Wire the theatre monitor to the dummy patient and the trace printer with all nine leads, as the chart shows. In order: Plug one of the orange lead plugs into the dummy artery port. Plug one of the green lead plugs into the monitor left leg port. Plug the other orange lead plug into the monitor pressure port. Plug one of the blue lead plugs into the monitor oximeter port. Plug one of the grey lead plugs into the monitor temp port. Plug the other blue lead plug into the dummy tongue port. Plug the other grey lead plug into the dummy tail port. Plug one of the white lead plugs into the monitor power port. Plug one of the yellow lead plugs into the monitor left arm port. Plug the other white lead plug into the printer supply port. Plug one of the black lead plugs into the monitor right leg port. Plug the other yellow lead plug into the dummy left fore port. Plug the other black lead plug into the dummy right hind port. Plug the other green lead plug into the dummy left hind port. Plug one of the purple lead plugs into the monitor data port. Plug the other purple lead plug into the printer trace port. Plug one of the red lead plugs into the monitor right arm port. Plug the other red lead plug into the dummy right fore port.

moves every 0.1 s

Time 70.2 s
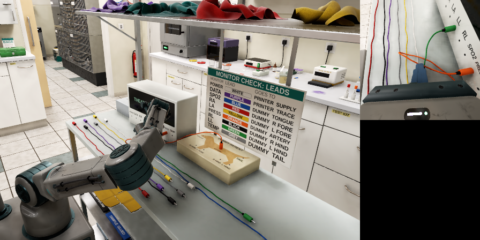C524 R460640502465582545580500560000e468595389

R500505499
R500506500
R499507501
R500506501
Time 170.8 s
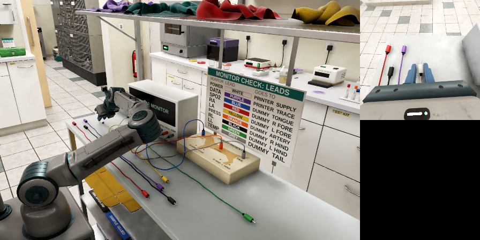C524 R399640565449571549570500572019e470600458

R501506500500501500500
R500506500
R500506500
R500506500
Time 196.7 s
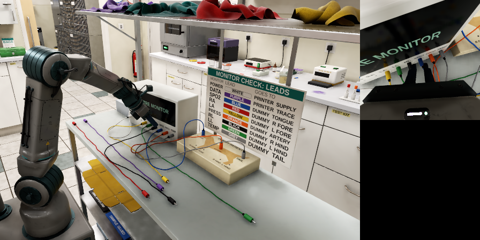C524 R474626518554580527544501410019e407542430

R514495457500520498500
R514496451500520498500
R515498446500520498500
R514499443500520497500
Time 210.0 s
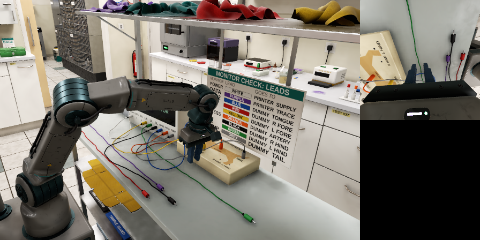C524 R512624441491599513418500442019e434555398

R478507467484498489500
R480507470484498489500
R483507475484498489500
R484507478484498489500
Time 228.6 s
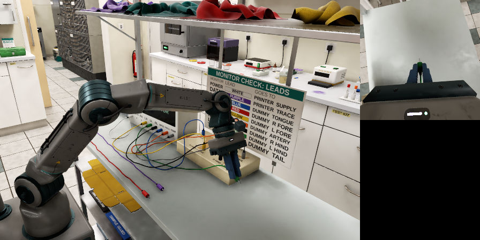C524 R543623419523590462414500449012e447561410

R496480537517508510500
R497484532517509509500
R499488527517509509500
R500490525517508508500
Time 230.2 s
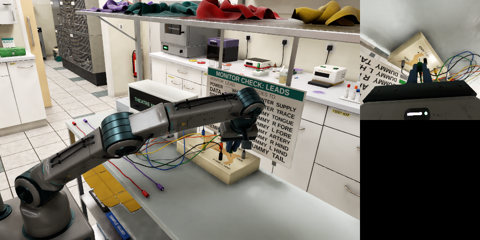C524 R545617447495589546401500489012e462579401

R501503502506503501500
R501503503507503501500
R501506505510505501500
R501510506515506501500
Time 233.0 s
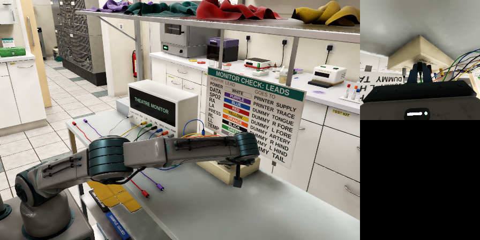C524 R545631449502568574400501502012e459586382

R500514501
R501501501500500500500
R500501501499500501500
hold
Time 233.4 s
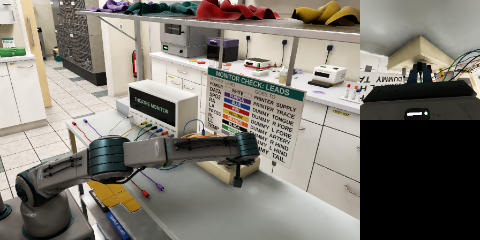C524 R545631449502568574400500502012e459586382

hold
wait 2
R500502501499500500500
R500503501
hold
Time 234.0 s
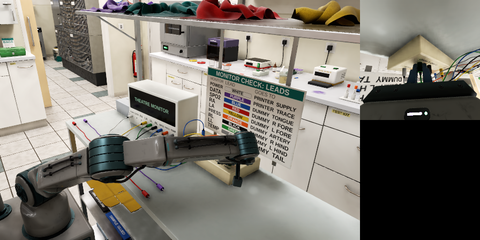C524 R545631449502568573400500503012e459585382

hold
R500501501
R500499501
R500498501
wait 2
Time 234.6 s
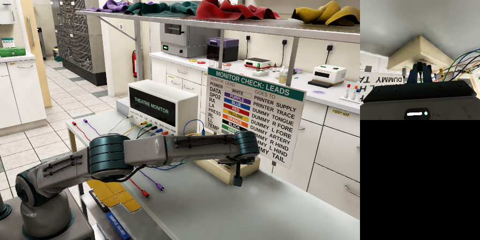C524 R545631449502569572400500502012e459585383

R500498501501500500510
hold
hold
hold
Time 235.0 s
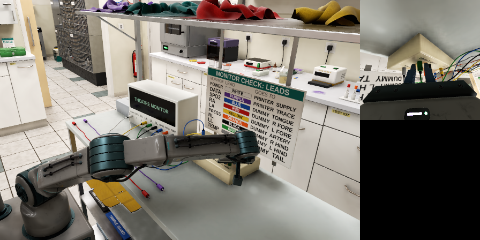C524 R545630449502568573400500502022e459585383

R499496495
R499487486
R493481477496498500500
R484482471489495500500
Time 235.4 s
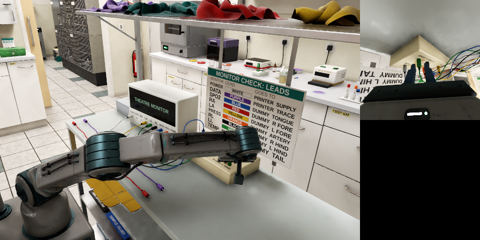C524 R543625443501571571400500501022e457583382

R472490471484493499497
R462498472482492499500e473470498
R456505475481491499500e468468498
R454508480480491499500e465467503
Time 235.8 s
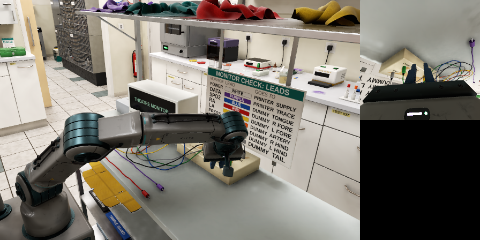C524 R528625432495586551401501489019e447572382

R454509486480491498500e464466509
R455509490481491497500
R459508494481491497500
R463507497481491497500
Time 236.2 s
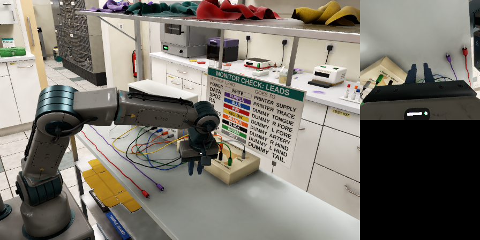C524 R511628428495597525403501477019e432558387

R467506500481492496500
R470506500481492495500
R473505501482491494500e473480528
R476505502482491494500e474483528
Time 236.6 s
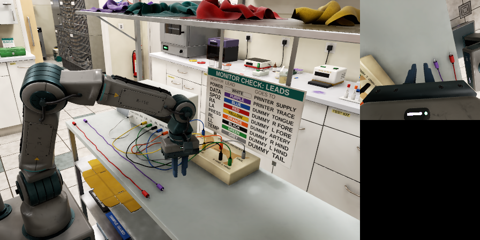C524 R500630429499600503406500467019e420548399

R478505502482492493500e474485530
R479505504482492493500
R481504503483491492500
R483505503483491492500
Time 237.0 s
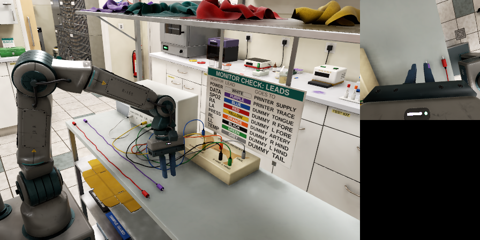C524 R491632430513596476411500454019e410542411

R485505503483492491500
R487506503483492491500
R489508502485492491500
R491511501487493491500
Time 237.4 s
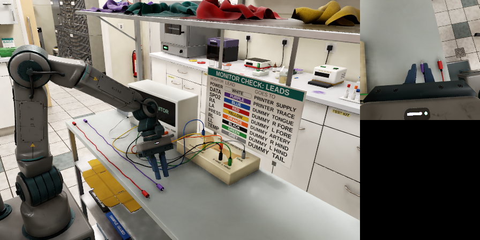C524 R486635431528586458417500445019e401540422

R495511499490495494500
R498506499495497497500
hold
hold
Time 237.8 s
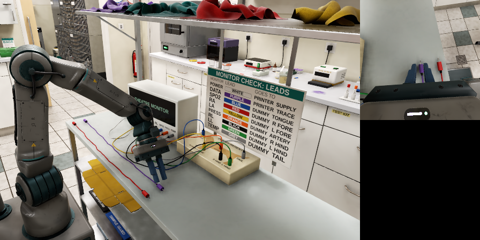C524 R485637431533582453419500442019e401540423

hold
hold
R499502500500499500500
R499505500500498500500
R499506500500497500500
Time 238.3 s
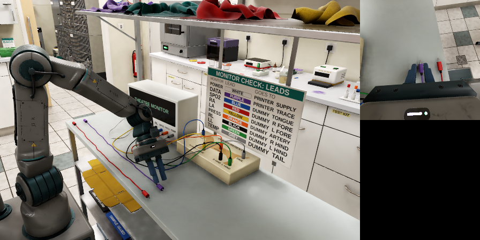C524 R485638431534582454420500441019e401540423

R499506501500496500500
R499506500500496500500
R499506500
R500506500
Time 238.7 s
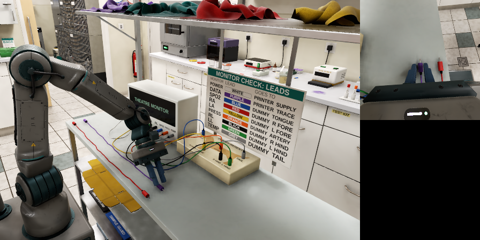C524 R485641431536582456422500437019e401540423

R500506500
R500506500
R500506500
R500506500
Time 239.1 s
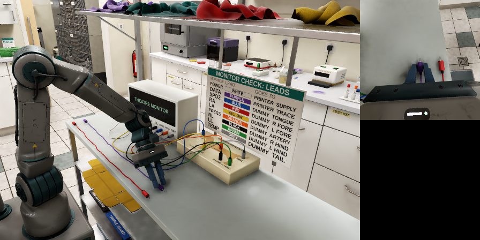C524 R485643431536582456422500437019e404541421

R500506500
R500506500
R500500500
hold
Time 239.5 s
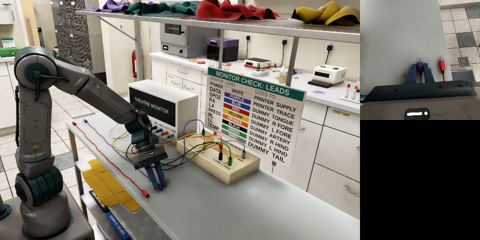C524 R484644431536582455422500437019e405541420

hold
hold
hold
hold
R500500500500500500481
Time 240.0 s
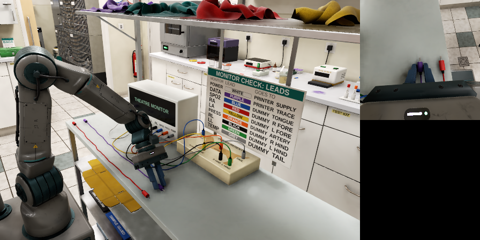C524 R484644431536582456422500437019e405541420

hold
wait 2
R500499500
R500489501500499500500
R500475503501498500500
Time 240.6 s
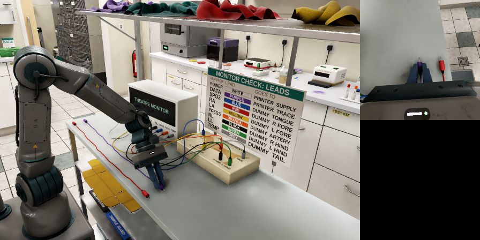C524 R485643431536582456423500437012e403541422

R498460507502495502500
R498451512502492503500
R497446519503488503500
R495446523504486504500
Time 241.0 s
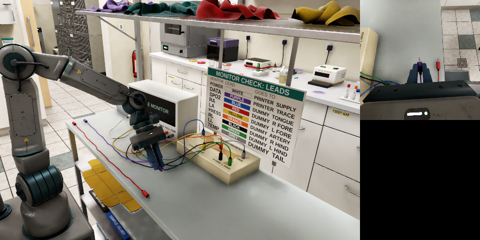C524 R484625436538584462429500429012e383540437

R493447527505484505500
R492450530504483505500
R490453534504482506500
R487456537503482506500
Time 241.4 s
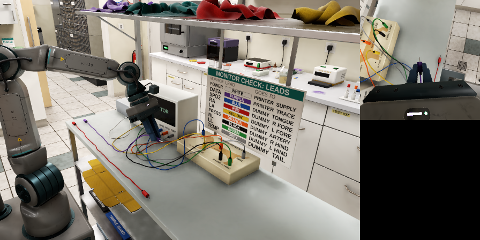C524 R480604448539589476448500415012e373542438

R485461541503481507500
R482467546503481507500
R480474549502480506500e502499496
R478481552501480505500e504499497
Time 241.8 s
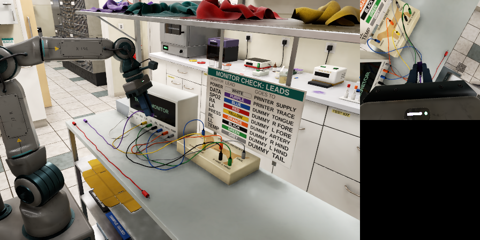C524 R473590465536593490472500404012e372541435

R476489554501481504500e506499497
R475497554501482504500e508498496
R475505553500482502500
R474512553500483501500
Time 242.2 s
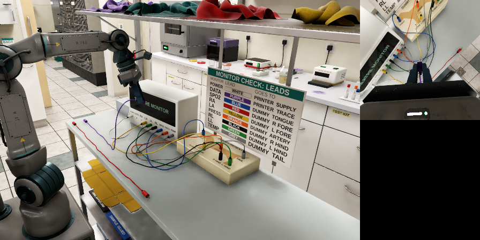C524 R463587487533594499498500400012e374541434

R475518552501484499500
R476522550501484499500
R477526548501484498500
R478530546501485497500
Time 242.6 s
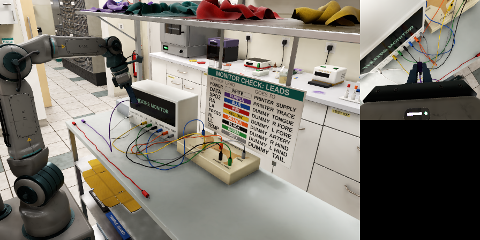C524 R453596508534594507520500402012e381540433

R479533544502485495500
R480535543502484495500
R482536542503484494500
R483538543504484494500
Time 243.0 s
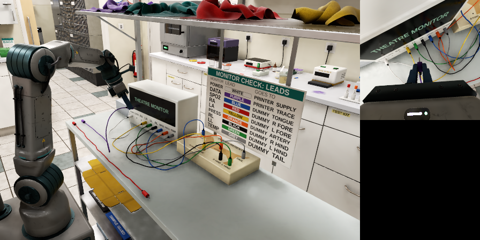C524 R446609525538591517541500409012e401540431

R483540542504483493500
R486540540505482493500
R491532529504486495500
R495520518503491497500
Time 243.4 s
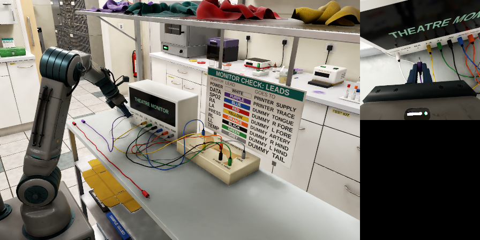C524 R439625541540586530560500420012e415545439

R498512510502494497500
R500511509502495498500
R499511510502495498500e509505507
R499512510502495498500e510505507
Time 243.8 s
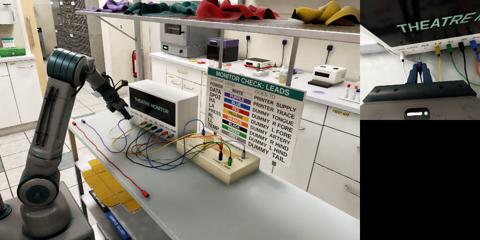C524 R438630545540584536566500425012e418546442

R500513511502495498500
R502513512502494498500
R502509510
R501504504
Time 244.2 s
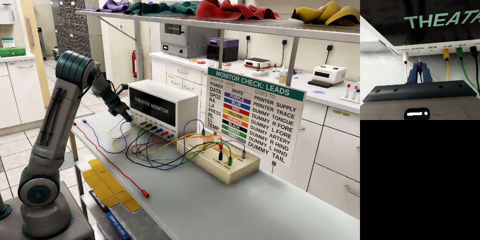C524 R439635549540582541571500430012e422548446

hold
hold
hold
R501499500
R503499502
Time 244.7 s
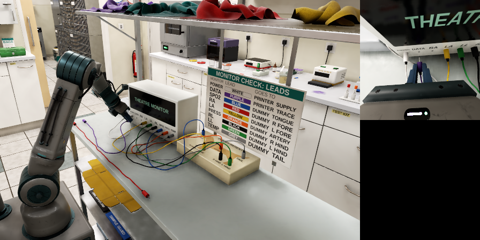C524 R439635550540582541571500430012e422548446

R504498503
R505499504
R504499504
R504500504
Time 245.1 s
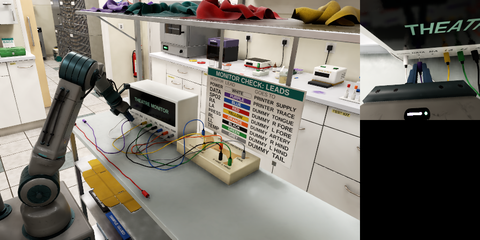C524 R441634551540582541571500430012e423549447

R505500504
R505500504
R505500504
R504500504
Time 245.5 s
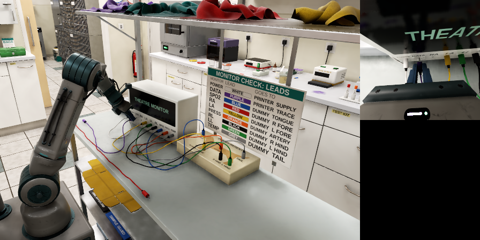C524 R442635553539583540571500430012e425550448

R505499505
R506498506
R506498506
R506498506
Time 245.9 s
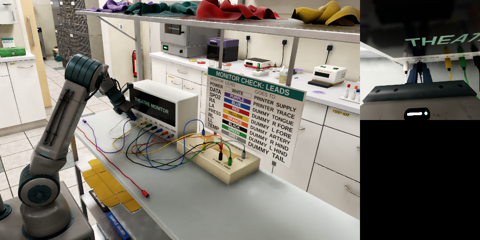C524 R443635554539583540571500430012e426551450

R507498507501499499500
R508498508
R500500499500500500500
R498499498501500499500
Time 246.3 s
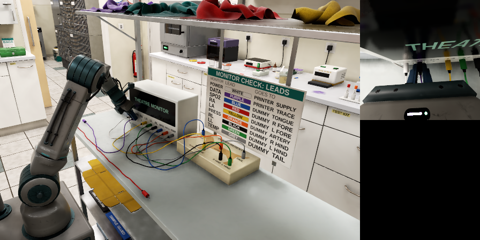C524 R444635555539583540572500430012e427552450

hold
R499499498
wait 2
R500498499
hold
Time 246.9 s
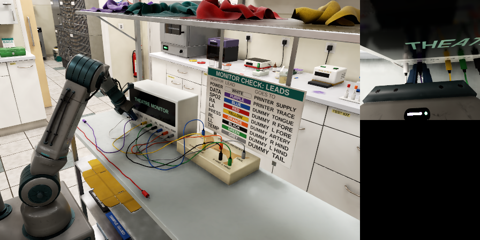C524 R444635555539583540572500430012e426552450

R500498500
R500498500501500499500
hold
hold
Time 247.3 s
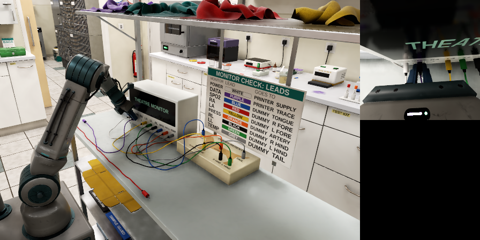C524 R444635555539583540572500430012e426552450

R500498499
R499498499
hold
hold
R500499499500500500500
hold
hold
hold
R500500500
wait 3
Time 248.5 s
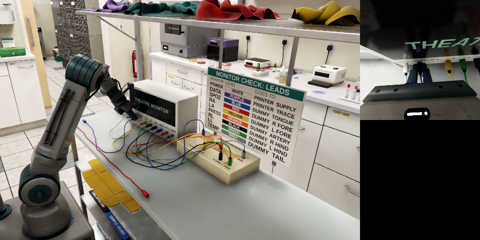C524 R444635555539583540572500430012e426552450

R500500500500500500510
hold
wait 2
R499498499500499500500
R496490498501494499500
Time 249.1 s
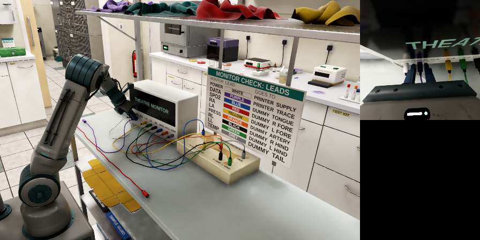C524 R444635555539583541572500431022e426552450

R492482497502488499500
R489481498502483499500
R488485501502481499500
R485489504502480499500
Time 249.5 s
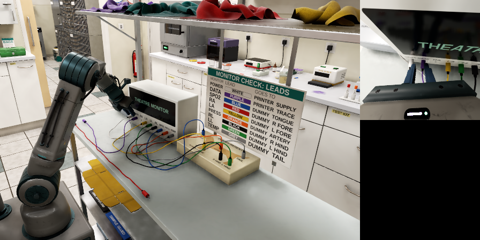C524 R440628554531581550585500447022e425549443

R481491505502480499497e512503488
R475492506502480499500e515505491
R469494507502481499500e515506494
R460495507502481500500e512505498
